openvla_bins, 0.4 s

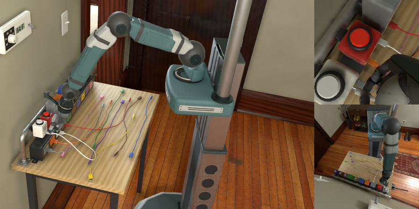R -473 136 1679, -49 86 -15, 6 21 98, 0, tips 17 35 106, 19 55 108, 7 45 62. Base. Camera 1216, 11 -83 -55

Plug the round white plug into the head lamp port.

122 127 127 125 132 133 0 129 140 120 131 118 119 128 128 128 128 128 128
